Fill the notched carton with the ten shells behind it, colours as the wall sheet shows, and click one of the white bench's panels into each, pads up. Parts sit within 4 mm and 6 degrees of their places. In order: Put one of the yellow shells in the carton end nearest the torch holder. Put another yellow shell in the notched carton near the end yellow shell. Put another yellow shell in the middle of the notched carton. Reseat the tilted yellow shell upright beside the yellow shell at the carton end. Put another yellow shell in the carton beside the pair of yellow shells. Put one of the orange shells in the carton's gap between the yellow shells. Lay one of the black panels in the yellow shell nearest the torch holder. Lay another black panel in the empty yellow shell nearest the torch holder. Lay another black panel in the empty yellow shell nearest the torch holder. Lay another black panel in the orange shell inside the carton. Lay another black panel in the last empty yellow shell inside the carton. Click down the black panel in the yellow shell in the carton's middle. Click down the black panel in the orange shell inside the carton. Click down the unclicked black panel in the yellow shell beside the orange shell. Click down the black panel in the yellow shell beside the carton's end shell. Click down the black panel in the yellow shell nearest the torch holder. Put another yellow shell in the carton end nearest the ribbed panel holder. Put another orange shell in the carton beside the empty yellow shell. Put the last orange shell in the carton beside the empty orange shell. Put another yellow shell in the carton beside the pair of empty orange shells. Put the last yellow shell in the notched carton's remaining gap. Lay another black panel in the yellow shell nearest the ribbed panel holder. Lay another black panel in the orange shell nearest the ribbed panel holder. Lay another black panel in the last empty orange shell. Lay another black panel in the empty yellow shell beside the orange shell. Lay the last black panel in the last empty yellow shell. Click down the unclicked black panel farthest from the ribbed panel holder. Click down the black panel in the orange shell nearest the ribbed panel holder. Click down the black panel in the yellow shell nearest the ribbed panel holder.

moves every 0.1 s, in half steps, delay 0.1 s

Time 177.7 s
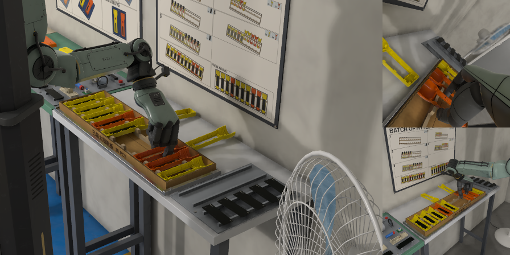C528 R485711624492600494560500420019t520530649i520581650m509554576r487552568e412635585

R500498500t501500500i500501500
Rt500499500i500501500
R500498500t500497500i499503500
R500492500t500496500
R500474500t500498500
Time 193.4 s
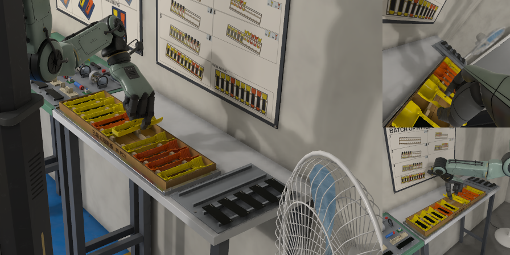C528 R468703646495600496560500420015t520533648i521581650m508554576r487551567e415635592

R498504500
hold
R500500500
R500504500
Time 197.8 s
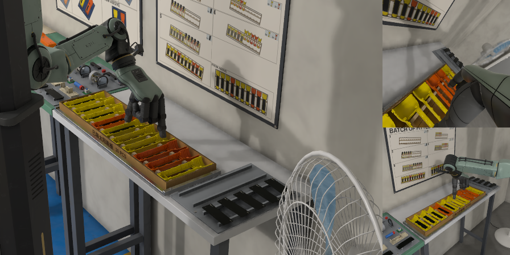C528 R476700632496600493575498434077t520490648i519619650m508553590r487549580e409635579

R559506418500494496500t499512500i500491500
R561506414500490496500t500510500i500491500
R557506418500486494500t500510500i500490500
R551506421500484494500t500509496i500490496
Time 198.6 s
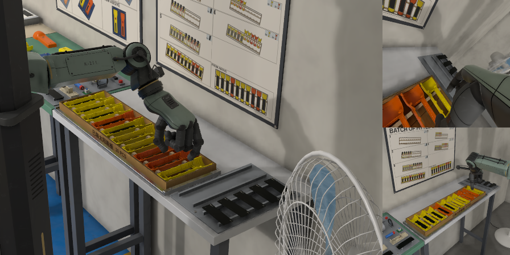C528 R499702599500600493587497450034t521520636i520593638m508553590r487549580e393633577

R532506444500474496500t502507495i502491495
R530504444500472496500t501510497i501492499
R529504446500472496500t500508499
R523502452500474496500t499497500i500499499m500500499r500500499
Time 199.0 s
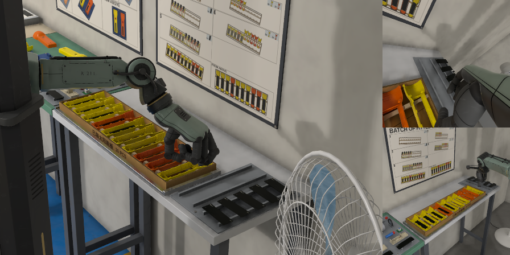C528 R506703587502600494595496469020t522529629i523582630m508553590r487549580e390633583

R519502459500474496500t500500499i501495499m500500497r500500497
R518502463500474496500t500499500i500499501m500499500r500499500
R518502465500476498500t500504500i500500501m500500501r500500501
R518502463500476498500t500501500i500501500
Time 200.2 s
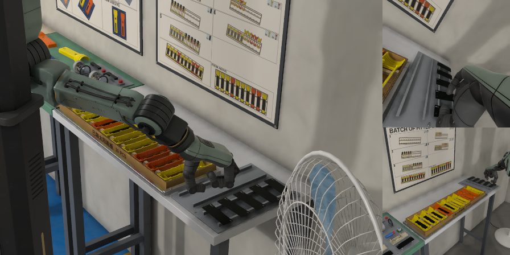C528 R518706561509600499594492533015t522532629i523581630m508552589r487549580e414635585

R523512446502458500500
R516520465502472500500
R507520484500486500500
R502510496
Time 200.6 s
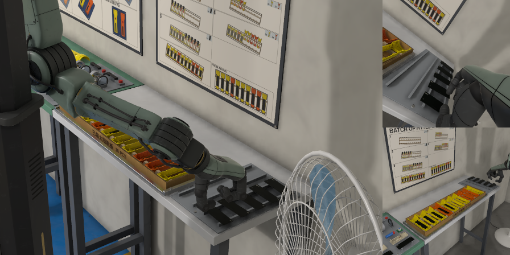C528 R522709552509600503582491556015t522532629i523581630m508552589r487549580e426634576

hold
hold
hold
R502518498
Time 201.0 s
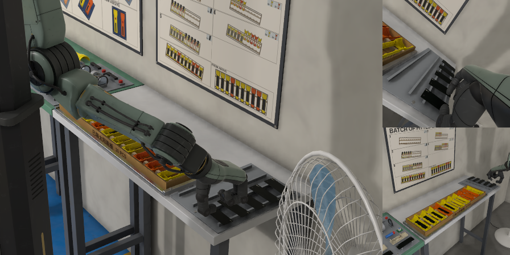C528 R522710552509600502582491557015t522532629i523581630m508552589r487549580e427634576

R502534498
R502534500
R502526500
R500514500
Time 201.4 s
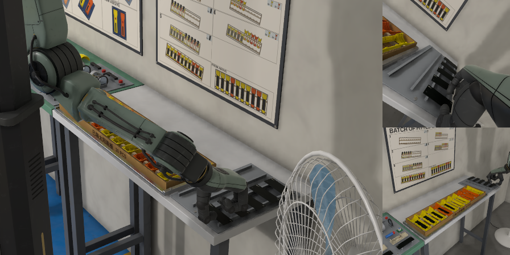C528 R523716551509600502582491557015t522532629i523581630m508552589r487549580e429633575

R500504500
hold
hold
Rt500504500i500497500
Rt500505500i500495500
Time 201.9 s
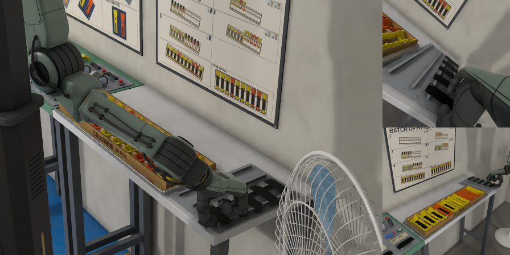C528 R523717551509600502582491557014t522533629i523581630m508552589r487549580e429633575

hold
Ri501495500
Rt500498499i500498499r500500499
Rt501501498i501496498m500500497r500500497
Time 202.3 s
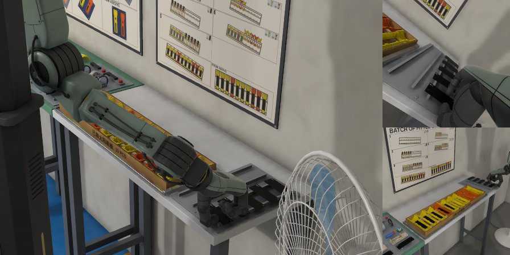C528 R523717551509600502582491557010t522535629i523577631m508552589r487549580e429633575

Rt501504498i501495497m500500496r500500496
Rm500500496
Rt500506499i501494498m500500496r500500497
Rt500505499m500500496r500500497
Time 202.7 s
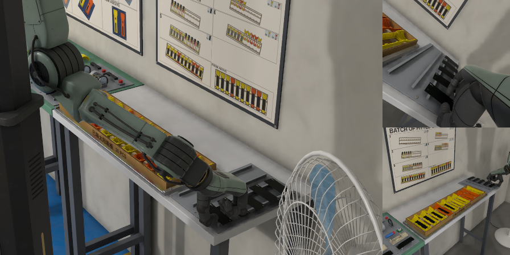C528 R523717551509600502582491557009t523536628i524576630m508553584r487549576e429633575

R500498500m500500496r500500497
R500496500m500500496r500500497
R500484500m500500496r500501497
R498464500
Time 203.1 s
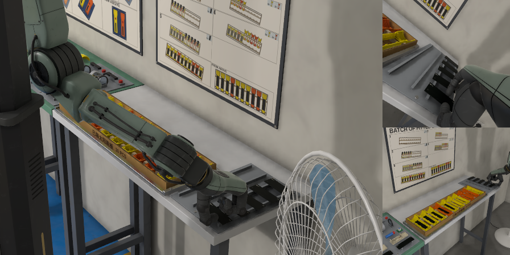C528 R523715551509600502582491557009t523536629i524576631m508553579r487549572e428634575

R495450510498490498500m500501497r500501497
R488444529496474498500
R479454551494456496500
R471478572492436493500r500501498
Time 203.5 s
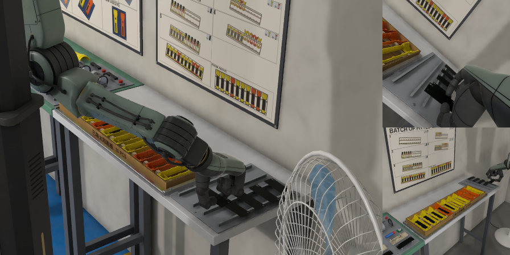C528 R520704557511599500570492571010t523536629i524576631m508554576r487550569e425634578

R465494582491426491500
R464498587493422490500
R464498587495420488500
R463498585497422488500
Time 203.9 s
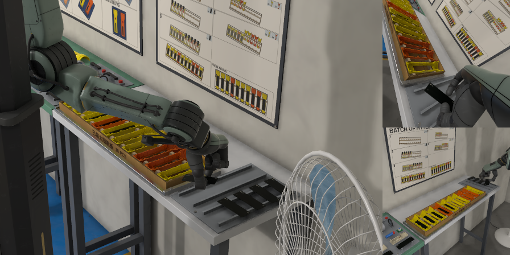C528 R513703576519598502519494598010t523536629i524576631m508554576r487551567e425635580

R463498583499422488500
R463498585501422486500
R465500578505426488500
R470502568505434492500
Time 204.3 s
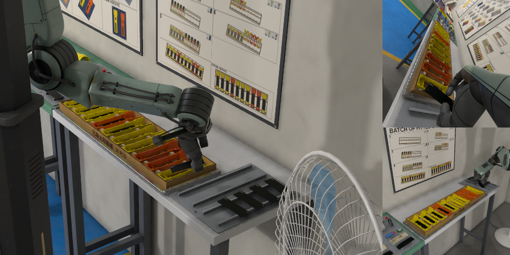C528 R505703594525596514463496593010t523536629i524576631m508554576r487551567e425635582

R479510551506450494500
R488520533504470496500
R493520514502486498500
R496510504502494500500
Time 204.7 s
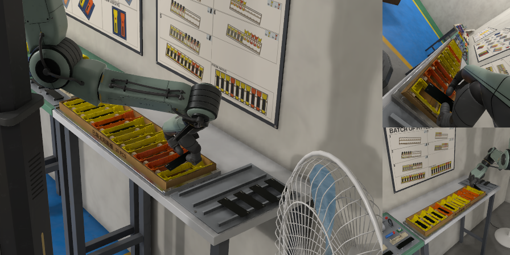C528 R502706602524595522440497580010t523536629i524576631m508554576r487551567e428634583

hold
hold
R504510502498500500500
R506520502498498498500
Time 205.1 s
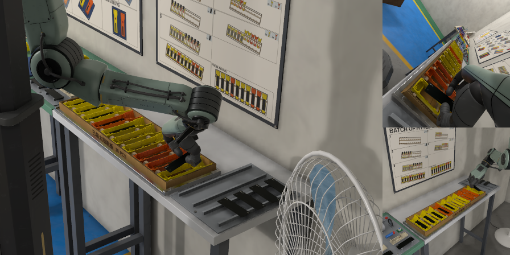C528 R502707602524595522439497579010t523536629i524576631m508554576r487551567e429634583

R504524500498498498500
R502522498
R500514500t499502499i500496498r500500501
Rm500500502r500500502
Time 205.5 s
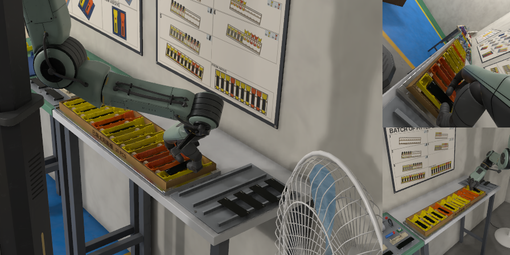C528 R503711602524595522438498579010t523535629i524576630m508554576r487551567e430634583

Rm500500503r500499503
hold
Ri500498499
Rt500501500i500499500m500500499r500501499
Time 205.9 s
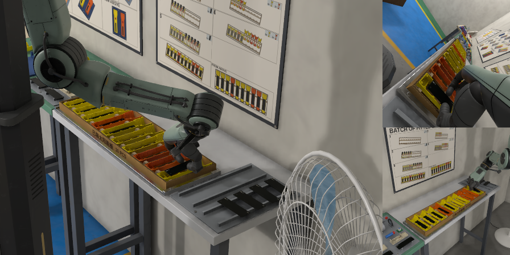C528 R503711602524595521438498579010t523535629i523576630m508554579r487550570e430634583

R500500500t500499500i500501500
hold
Rt500499500i500501500m500500499
Rt500498500i500502500
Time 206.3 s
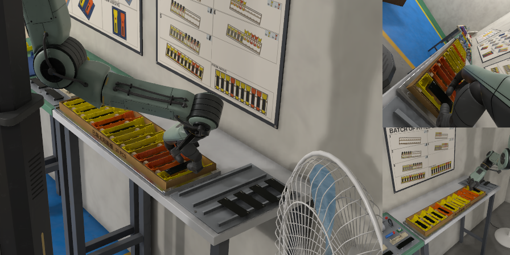C528 R503711602524595522438498579012t523534629i523577630m508554578r487551569e430634583

Rt500497500i499504500m500499503r500499502
Rt500498500m500499507r500498506
R500496500m500499508r500498508
R502478496500504500500m500500507
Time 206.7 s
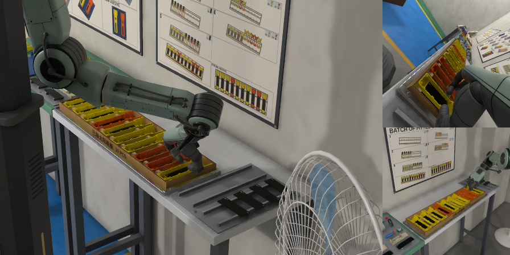C528 R503711602524595522438498579016t523532629i523581631m508552584r487549575e430634583

R507462490500510502500m500500505r500499504
R522470471498532506500r500500503
R539486449497556510500m500500502r500500502
R550496433497572514500
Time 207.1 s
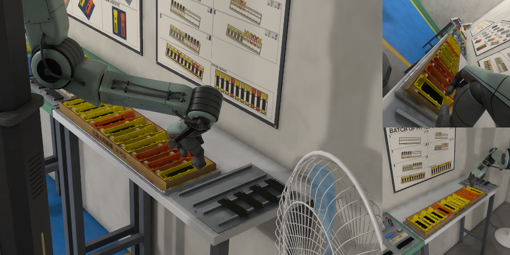C528 R508705596524596515459497591016t523532629i523581631m508552589r487549579e429634582

R555500426499578516500
R557502424501580516500
R559500422503582514500
R557502422505582514500
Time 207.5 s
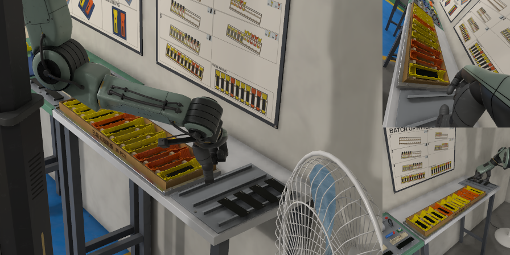C528 R520706578517599503519494598016t523532629i523581631m508552589r487549580e432633578

R557502422507580512500
R551504429509572509500
R544506439508562507500
R529516458504544504500
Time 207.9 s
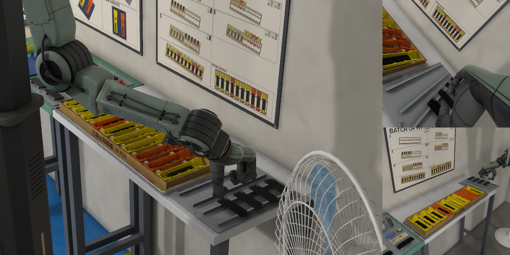C528 R530706563509600503567491573016t523532629i523581631m508552589r487549580e435632574

R517522477502524500500
R505516492500510500500
hold
R500502500498500498500
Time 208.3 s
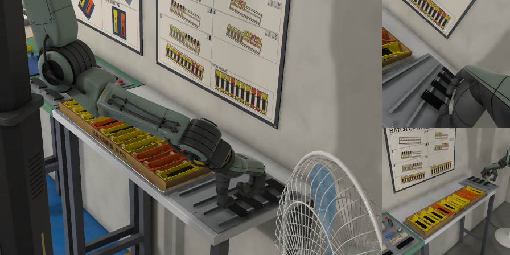C528 R533709560508600504575491565016t523532629i523581631m508552589r487549580e435632574

hold
hold
R498518502
R498536502
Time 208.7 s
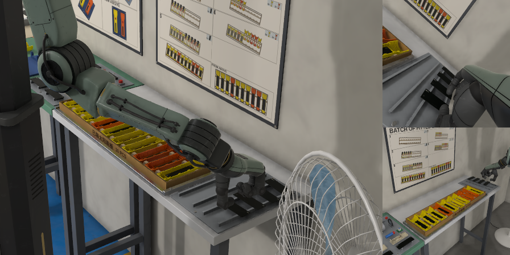C528 R533711560509600503575491565016t523532629i523581631m508552589r487549580e435632574

R498536502
R500524500
R500512500
R500504500
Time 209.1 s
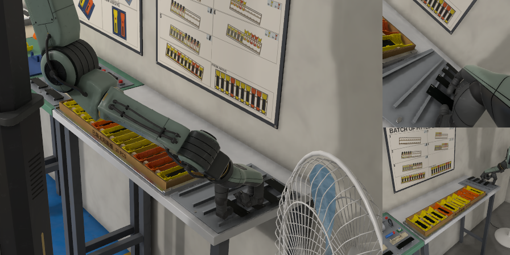C528 R532717560509600503575491565016t523532629i523581631m508552589r487549580e437632573

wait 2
Rt499502500i500498500
Rt500505500i501495500
Rt500505500
Ri501495500
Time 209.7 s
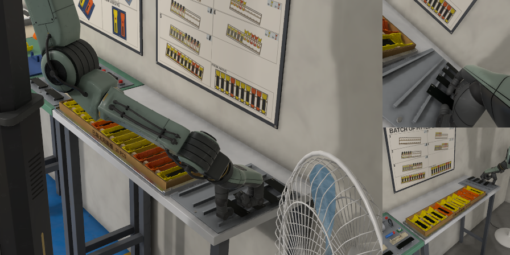C528 R532717560509600503575491565011t522535629i523578631m508552589r487549580e437632573

Rt500498500i500499500
Rt500500499i500497499m500500499r500500499
Rt500503498i500495497m500500496r500500496
Rt500502498i500497498
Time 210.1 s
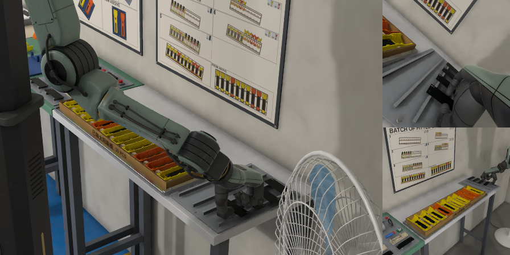C528 R532717560509600503575491565010t522535628i523576631m508552588r487549578e437632573

Rt500504499i501495498m500500496r500500496
Rm500500496r500500497
R500500500m500500496r500500497
R500498500m500500496r500501497
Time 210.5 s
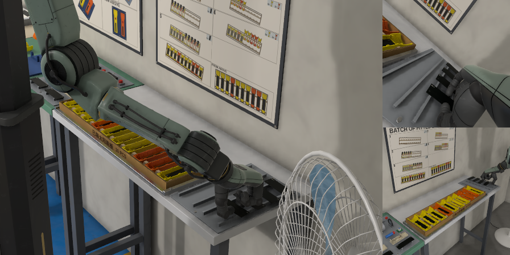C528 R532717560509600503575491565009t522536628i524576631m508552582r487549573e437632573

R500492500
R500474500m500501497r500501498
R498456504500498500500
R487446517498486498500
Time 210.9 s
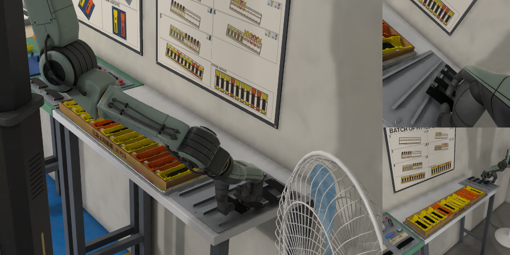C528 R532711560509600503575491566010t522535629i524576631m508553579r487550571e435632574

R470446536496470496500t500503499m500500501
R452464561492450493500
R437486582491434491500
R432498593493426488500m500500502r500500501
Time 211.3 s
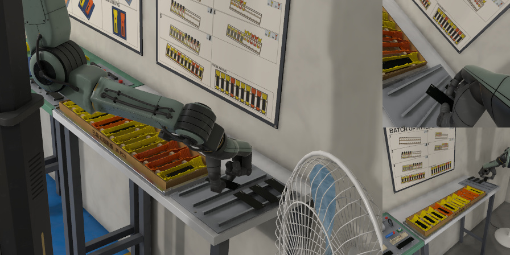C528 R523703572514599501548493588010t522535629i524576631m508553580r487550571e428634579

R430498593493424486500
R428498593495424486500
R428498593499424486500
R430498591503424486500
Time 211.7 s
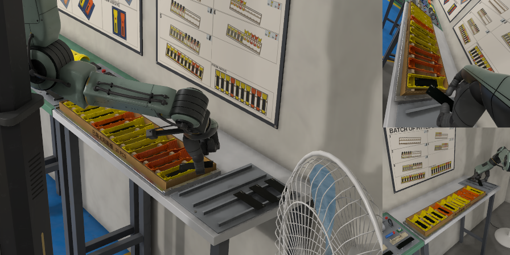C528 R508703593524597507492495600010t522535629i524576631m508553581r487550571e421635584

R431500585503426486500
R441502574505434488500
R452506561505446492500
R469514540506464496500
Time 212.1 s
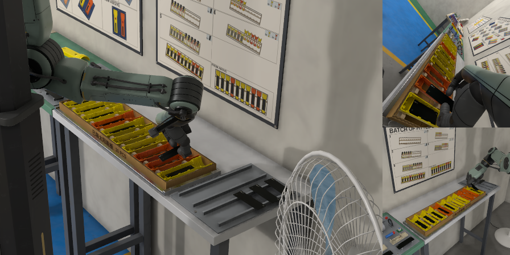C528 R495703610527594520446497584010t522535629i524576631m508553581r487550571e417635585

R483522521504482498500
R493516508502492500500
R498506504
hold
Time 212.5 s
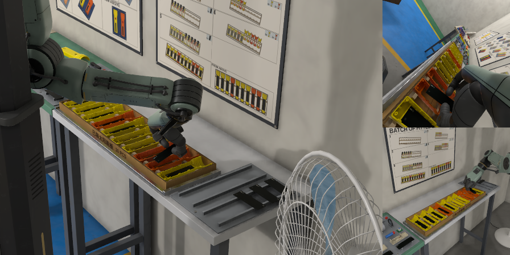C528 R493706613525594524439496579010t522535629i524576631m508553581r487550571e417635585

hold
R500510500500502498500
R500520498498502494500
R500524498
